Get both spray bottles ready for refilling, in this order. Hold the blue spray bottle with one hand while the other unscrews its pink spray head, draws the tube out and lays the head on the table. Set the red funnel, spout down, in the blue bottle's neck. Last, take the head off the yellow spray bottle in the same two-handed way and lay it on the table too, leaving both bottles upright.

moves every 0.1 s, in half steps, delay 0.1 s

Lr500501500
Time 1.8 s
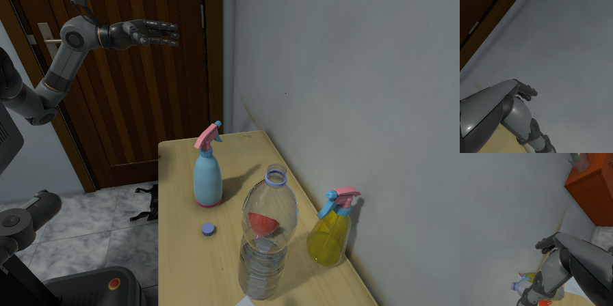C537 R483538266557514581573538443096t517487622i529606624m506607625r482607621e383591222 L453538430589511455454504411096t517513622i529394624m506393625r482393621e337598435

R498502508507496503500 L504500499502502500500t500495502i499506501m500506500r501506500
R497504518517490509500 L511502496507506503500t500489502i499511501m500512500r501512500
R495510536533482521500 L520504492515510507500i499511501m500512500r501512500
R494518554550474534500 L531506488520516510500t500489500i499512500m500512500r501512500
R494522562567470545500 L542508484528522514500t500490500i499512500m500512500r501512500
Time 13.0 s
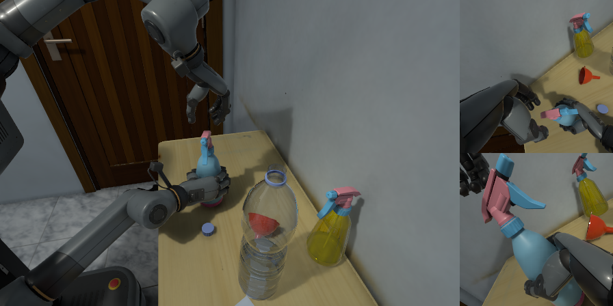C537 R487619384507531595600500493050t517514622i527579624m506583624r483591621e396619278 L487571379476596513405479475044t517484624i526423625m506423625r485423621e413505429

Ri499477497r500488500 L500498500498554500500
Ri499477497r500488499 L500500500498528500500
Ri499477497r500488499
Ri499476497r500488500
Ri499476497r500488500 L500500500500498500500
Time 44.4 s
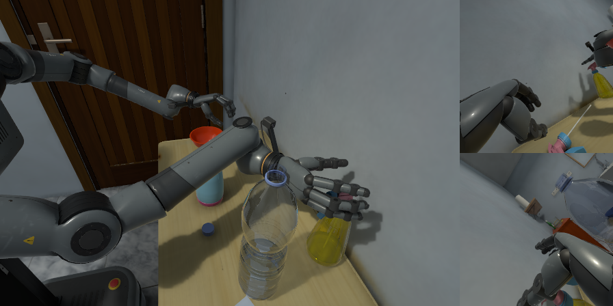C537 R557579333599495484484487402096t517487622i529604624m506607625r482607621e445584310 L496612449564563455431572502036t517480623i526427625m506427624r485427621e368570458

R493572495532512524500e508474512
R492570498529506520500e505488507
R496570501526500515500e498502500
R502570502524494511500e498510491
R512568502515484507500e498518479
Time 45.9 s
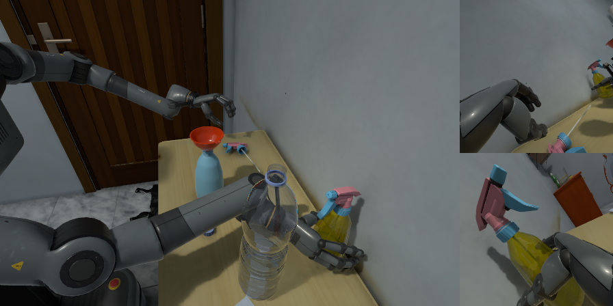C537 R566623336595522524524500403096t517487622i529604624m506607625r482607621e446589300 L496612449564563455431572502036t517480623i526427625m506427624r485427621e368570458

hold
hold
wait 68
Rt500507502i500498501m500499500r500498500 L502490490509504494500t500502500i500498500m500498500r500498500
R500498502t500512502i500495501m500496500r500495500 L506478479519510485500t500505500i501495500m500495500r500495500
L511460463533516476500
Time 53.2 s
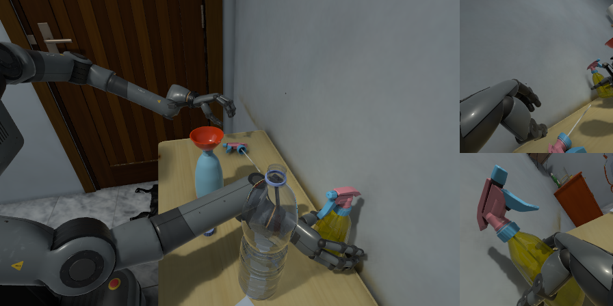C537 R566622336595522524524500403096t517490623i529603624m506606625r482606621e446589300 L496610448565562457433574507038t517480623i526426625m506426624r485426621e368570458

R498498502i500495500m500495500r500496500 L516444450547522466500
R498498502t500504500i500496500m500495500r500496500 L516434440557528458500
Rt500504500i500496500m500495500r500496500 L517430434562532451500
Rt500504500i500496500m500495500r500496500 L515434434563530449500
Rt500505500i500496500m500495500r500496500 L511436433563530449500
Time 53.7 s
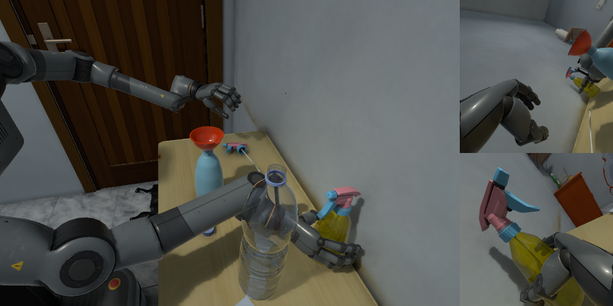C537 R566622336595522524524500403079t517502624i528596625m506598625r483599621e445589300 L501594433578554469470576557046t517484623i526422625m506422624r485422621e373568458

Rt500505500i500496500m500495500r500496500 L507438434561530447500
Rt500505500i500496500m500495500r500496500 L504440436559530446500
Rt500504500i500496500m500495500r500496500 L502444435558530444500
Rt500498500i500496500m500495500r500496500 L500448437558532444500
Ri500496500m500495500r500496500 L498454438558532444500e529480497
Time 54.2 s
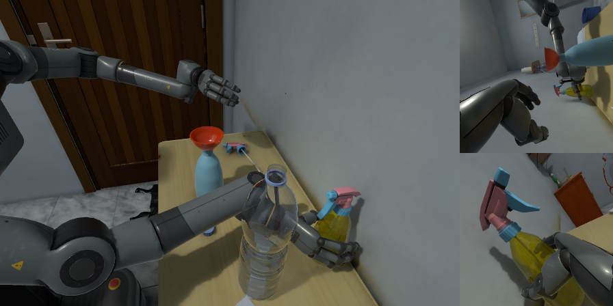C537 R566622336595522524524500403066t517507624i527589625m506591625r483593621e445589300 L503577416591527469521533592046t517485623i526422625m506422624r485422621e380565457

Ri500496500m500495500r500496500 L495458440556532442500e529478497
Ri500496500m500495500r500496500 L493462442554532441500e531482496
Ri500496500m500495500r500501500 L493466444552534443500e532482494
Ri500496500m500495500 L493470444552536443500e530480494
Ri500496500m500495500 L490474445550536440500
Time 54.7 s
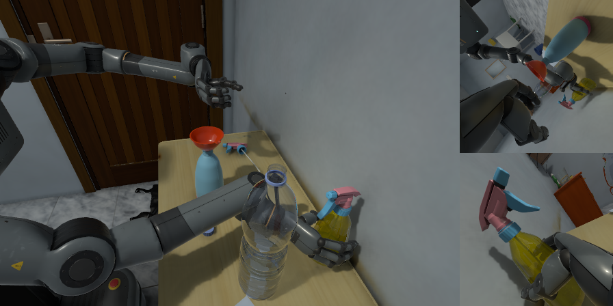C537 R566622336595522524524500403063t517504624i527583625m506583625r484590621e445589300 L502565399585499447549464580046t517485623i526422625m506422624r485422621e388559456

Ri500496500m500499500 L488476447548538442500
Ri500495500 L488476447548540442500
Ri500495500m500501500 L488480447548542442500
R500498500t500510500i500495499m500497499r500499500 L486484446547544444500
R496492501t502534496i499484497m500490498r500496500 L484486446545546444500
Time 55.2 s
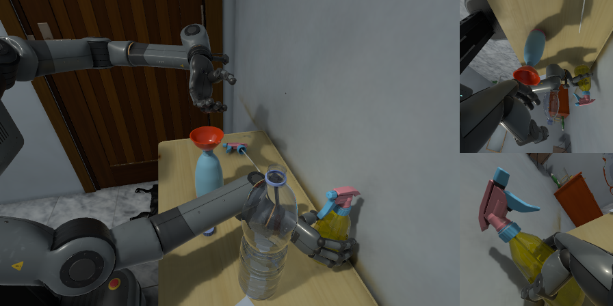C537 R566622336595522524524500403060t517504624i526578625m506582625r483591621e445589300 L498559383554490417534412533046t517485623i526422625m506422624r485422621e397554453

R491484504t504554485i498473492m500483496r500493500 L484488448544548443500
R484474517500494500500t506555481i497469490m500481495r501491500 L482490448543550445500
R476470532500488500500t506552479i497465488m500475493r501490499 L480490447543552447500
R460476547500480500500t507549480i497467489r501490499e478532465 L478492445542554449500
R446486557500470500500r501490499 L476494446542556449500
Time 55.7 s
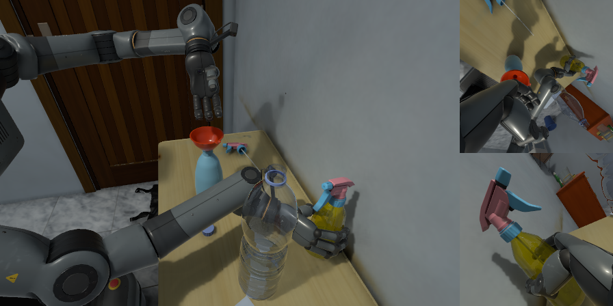C537 R562617342593523529530500405042t516518622i526573623m506579624r484587621e442595295 L492557368509512401488402487046t517485623i526422625m506422624r485422621e407548448

R429496552500466500500r501490499 L476496446542558451500e535462476
R412502542500466498500 L476498446540560453500
R404504532500468498500 L475498448539562455500
R398502523500470500500 L473498450541562457500
R396500511500474500500 L475498452541562457500
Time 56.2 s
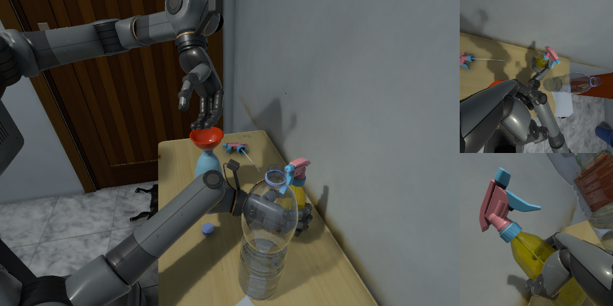C537 R539617354580523555557500418041t516517622i526572623m506578624r484586621e428608279 L484558354470554421435428475046t517485623i526422625m506422624r485422621e416539440

R396498500500480498500e446522431 L473500452539564459500
R394494490500484498500 L473500452540566461500
R396492482500488500500 L474500454542566461500
R397492474500490500500 L478502457544566464500
R400490471500490498500 L479500461543566466500
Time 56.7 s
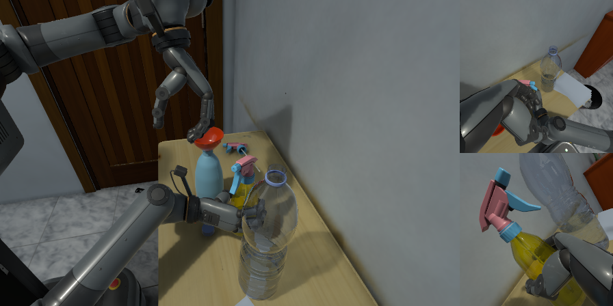C537 R513616353571523566568500427041t516517622i526572623m506578624r484586621e416612264 L478559345462586466408460501046t517485623i526422625m506422624r485422621e422532432

R398494468500490500500 L479502463543564468500
R401496467500490500500 L480506466541560469500
R410496468502492500500t508550481i497470490r500490499 L483514472533548476500
R423498475502492500500 L487520481524536482500
R447498482500494498500 L494522491512520490500
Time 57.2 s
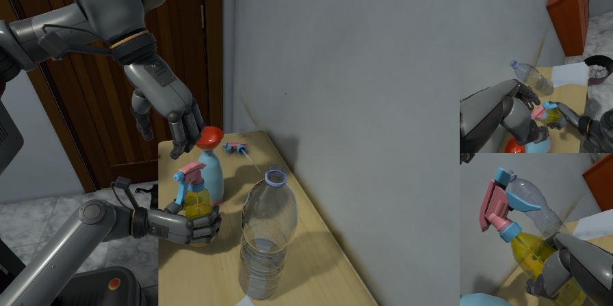C537 R484614344565523573575501434041t516517622i526572623m506578624r484586621e395610245 L473562336487597521413478544046t517485623i526422625m506422624r485422621e428523420

R468498488500496498500 L498518498505508497500
R485500495500498500500 L500510500
hold
R500500500 L498500500498500500500
hold
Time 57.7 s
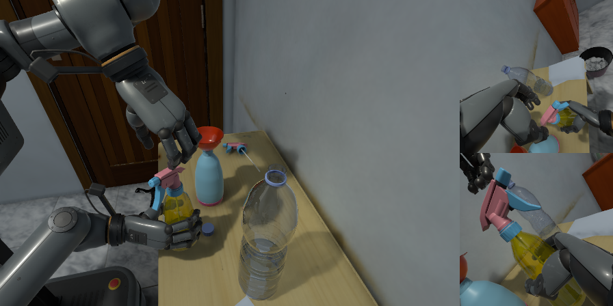C537 R478614342563522575577500436041t517517622i526572623m506578624r484586621e392608242 L473565336491596526415479549046t517485623i526422625m506422624r485422621e428523420

hold
L504514501500494500500t500496500i500503500m500502500r500503500
L506530501500490500500t500494500i500505500m500504500r500505500
L504546501500492500500m500504500
L504556501500494500500t500496500i500505500m500504500r500505500
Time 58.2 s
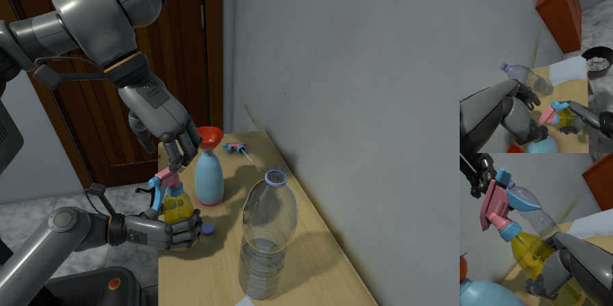C537 R478613342563522575577500436041t517517622i526572623m506578624r484586621e392608242 L473568336490596525413480546041t517482623i526425625m506424624r485424621e428524420

L502546500500496500500t500497500i500505500m500504500r500505500
L500528500t500497500i500505500m500504500r500505500
L498514500t500497500i499505500m500504500r500505500
Lt500497500i499505500m500504500r500505500
Lt500497500i499505500m500504500r500505500
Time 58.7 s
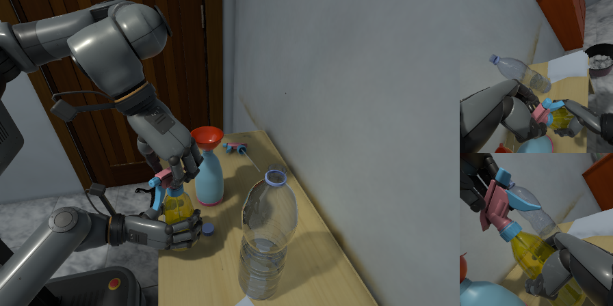C537 R478613342563522575577500436041t517517622i526572623m506578624r484586621e392608242 L474578336490596525412480543028t517476623i525433625m506431624r486432621e429528420

Lt500497500i499506500m500504500r500505500
Lt500496500i499506500m500504500r500505500
L500498500500498500500t500496500i500501499m500504500r500505500
L502498500500490500500t500496500i500500499m500504500r500505500
L502500500500480500500t500496500m500504500r500505500
